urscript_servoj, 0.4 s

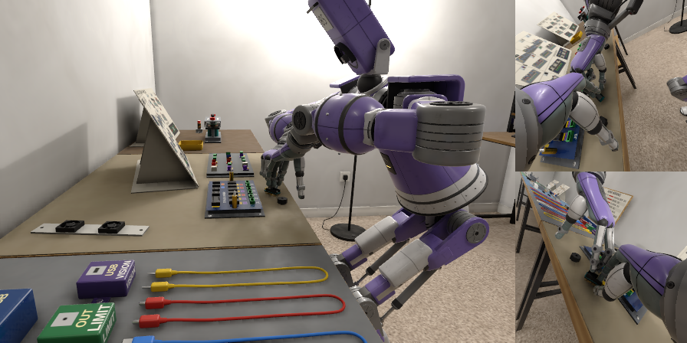R joints 102 43 -89 141 -163 58 -112, 412 47 19, 23 33 -92, 66 64 39, 2, tips 16 34 123, 17 57 124, 7 45 63, -10 43 56. L joints 123 73 -90 138 90 -52 -5, 381 129 41, 0 0 -100, -36 93 -1, 96, tips 15 12 123, 21 -106 124, 4 -105 126, -13 -107 122. Torso joints 280. Base. Camera 565 965 317, -11 -96 -26, -99 12 1
servoj([1.7770, 0.7458, -1.5537, 2.4575, -2.8532, 1.0043, -1.9616]) # right
rq_move(249) # right
set_thumb([0.016, 0.034, 0.123]) # right
set_index([0.017, 0.057, 0.124]) # right
set_middle([0.007, 0.045, 0.063]) # right
set_ring([-0.010, 0.043, 0.056]) # right
servoj([2.1413, 1.2719, -1.5670, 2.4140, 1.5753, -0.9026, -0.0795]) # left
rq_move(0) # left
set_thumb([0.015, 0.012, 0.123]) # left
set_index([0.021, -0.106, 0.124]) # left
set_middle([0.004, -0.105, 0.126]) # left
set_ring([-0.013, -0.107, 0.122]) # left
set_torso([0.280])
set_base([0.000, 0.000, 0.0000])

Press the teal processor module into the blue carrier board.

servoj([1.7756, 0.7437, -1.5557, 2.4555, -2.8560, 1.0035, -1.9632]) # right
rq_move(238) # right
set_thumb([0.014, 0.030, 0.124]) # right
set_index([0.017, 0.057, 0.125]) # right
set_middle([0.007, 0.045, 0.064]) # right
servoj([2.1323, 1.2655, -1.5717, 2.4093, 1.5627, -0.8992, -0.0774]) # left
set_middle([0.004, -0.108, 0.125]) # left
